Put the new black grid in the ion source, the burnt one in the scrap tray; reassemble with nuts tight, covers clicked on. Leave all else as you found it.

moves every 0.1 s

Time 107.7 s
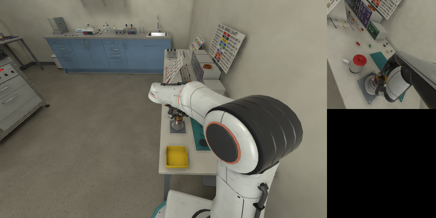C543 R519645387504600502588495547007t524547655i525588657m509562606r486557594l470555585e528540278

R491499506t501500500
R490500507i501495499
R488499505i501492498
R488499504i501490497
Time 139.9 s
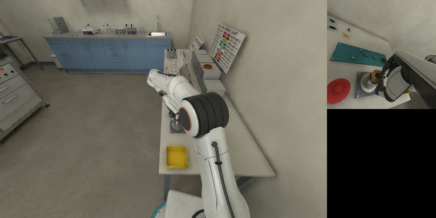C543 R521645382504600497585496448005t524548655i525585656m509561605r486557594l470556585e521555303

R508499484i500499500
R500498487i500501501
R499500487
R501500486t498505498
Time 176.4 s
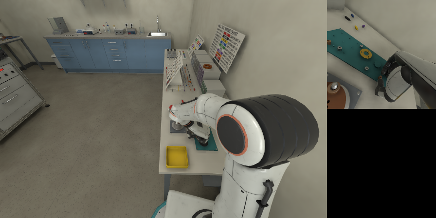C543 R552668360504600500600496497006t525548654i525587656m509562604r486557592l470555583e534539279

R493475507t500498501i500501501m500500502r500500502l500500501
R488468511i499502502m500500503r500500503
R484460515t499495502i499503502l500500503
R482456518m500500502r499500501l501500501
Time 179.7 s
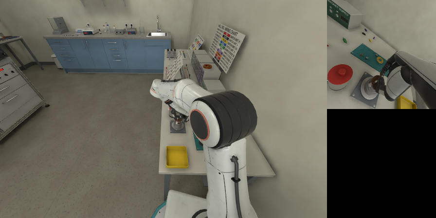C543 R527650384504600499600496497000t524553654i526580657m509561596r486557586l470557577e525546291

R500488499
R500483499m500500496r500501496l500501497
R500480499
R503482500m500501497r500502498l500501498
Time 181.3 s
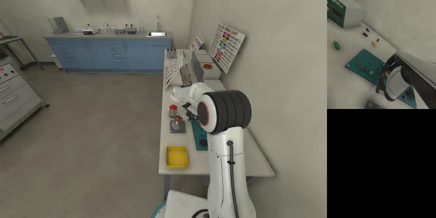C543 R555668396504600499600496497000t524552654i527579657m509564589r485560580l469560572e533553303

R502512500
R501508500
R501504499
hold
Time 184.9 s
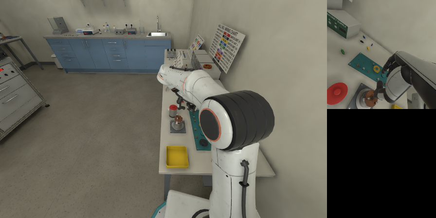C543 R536634389502600500600498497016t525540655i524593656m509562605r486557594l470556585e530544289

R501499499
Ri500500501
Rt500496505i499508510m500501508
Rt499478519i500526521m499507535
Rt500459521i504544519m497541563
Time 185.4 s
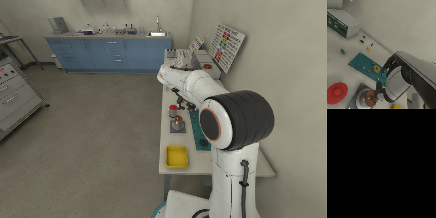C543 R536633389502600500600498497028t525534663i523604669m509562618r486557594l470556585e530544289

Rt500453513i506540509m496576561
Rt498467502i508527500m500575535
Ri506511499m504542508
Rt497494499i504505499m504519499
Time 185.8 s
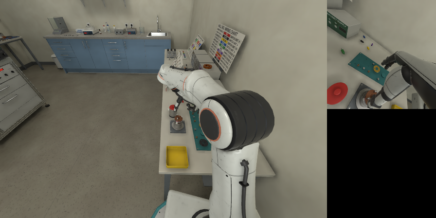C543 R536633389502600500600498497136t523487676i532647677m507641678r486557594l470556585e530544289

hold
hold
hold
R494499497t500503501i500496501m500495500
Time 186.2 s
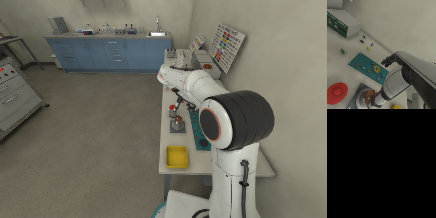C543 R536633389502600500600498497136t521485675i533649677m509649678r486557594l470556585e530544289

R486499494t500509501i500491501m500489500
R477500491500500501500t500514501i500488501m500487500
R473502490t500513500i500488500m500487500
R479506492500500501500t500511500i500489500m500487501
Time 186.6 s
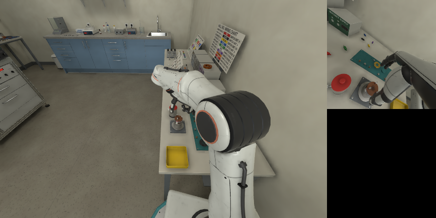C543 R527634387501600500600499497116t521498677i533635678m509635678r486557594l470556585e527544288

R486510494t500512500i500489500m500488501
R493513497t500514500i500489500m500488500
R498515498500500501500t500512500i500489500m500488500
R500517498t500511500i500489500m500488500
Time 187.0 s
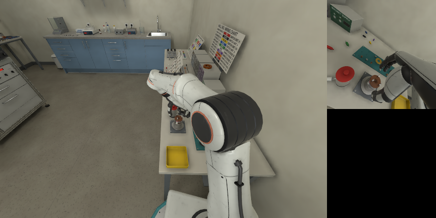C543 R522640385501600500600499497085t521514677i533621678m509619678r486557594l470556585e525545289

R501516499t500510500i501489500m500488500
R501515499t500509500i500489500m500494500
R501513499t500502500i500495500m500495500
R501507499t500502500i500496500
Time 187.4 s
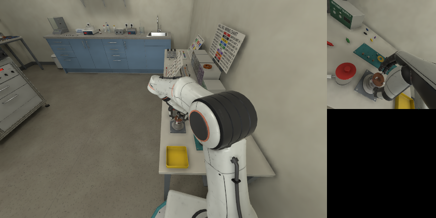C543 R522647385500600500600500497063t521524677i533608678m509609678r486557594l470556585e525546291

Rt500499500m500499500
Rt500504499i500496499m500498499r500500499l500500499
Rt500502500i500499500m500500499r500501500l500499500
Rt500503500i500499500m500498500
Rt500501500i500501500m500501500r500500501
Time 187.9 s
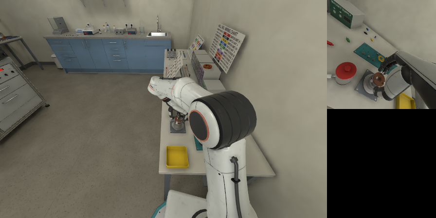C543 R522647385500600500600500497058t521526676i534606678m509606678r486558594l470555585e525546291

R500499499t500502500i500497500m500498500
Rt500504500i500495500m500495500
R500499500t500504500m500496500
Rt500504500i500495500m500496500
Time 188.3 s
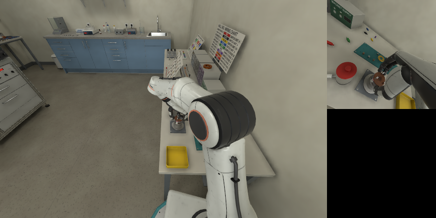C543 R522647385500600500600500497051t521530676i534602678m509602678r486557594l470555585e525546291

Rt500504500i500495500m500496500
Rt500499500i500499500m500496500
Rt501500500i500499500m500501500
Rt501505499i500497499m500500499r500500498l500501498
Rt501509499i499495499m500498499r500500496l501501496
Rr500500496
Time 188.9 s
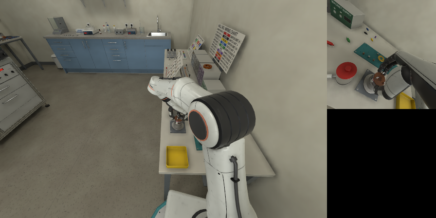C543 R522647385500600500600500497048t521531676i534600678m509601677r486557592l470556583e525546291

Rm500497499r500500496l501501496
Rr500500496l501501496
Rr500500496
Rt500507499m500497500r500501496l500501497
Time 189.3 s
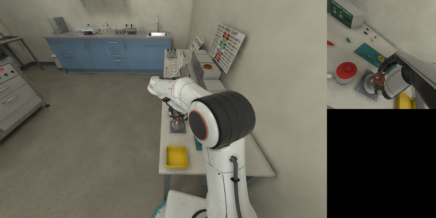C543 R522647386500600500600500497048t521531677i534600678m509600677r486557587l470557578e525546291

Rr500501496l500501497
hold
R501497499r500501496l500501497
R501496499
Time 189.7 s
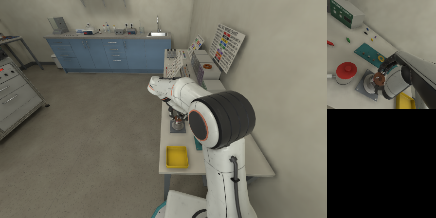C543 R522647385500600500600500497048t521531676i534600678m509600678r486558583l470558575e525546291

R501493499
R500490499r499502498l500501498
R500489499
R501489498
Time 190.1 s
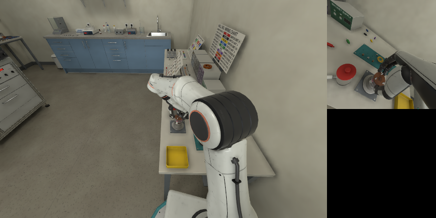C543 R522644386500600500600500497048t521531676i533600678m509600678r486560580l469559572e525546290

R501489498
R501488498
R500488497500501500500
R500487494500502500500
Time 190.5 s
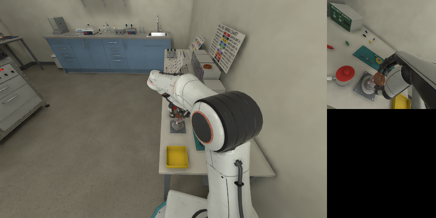C543 R522639385500600500600500496048t521531676i533600678m509600678r486560580l469560572e526545289

R499489488500503500500
R499492480500504500500
R497495469500509500500
R495496458500515500500
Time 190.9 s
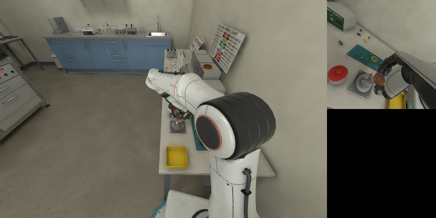C543 R521635377500600500599500488048t521531676i533600678m509600678r486560580l469560572e527542283

R494498450499519500500
R494501445499520501500
R494508444499521501500
R494515445498522500500
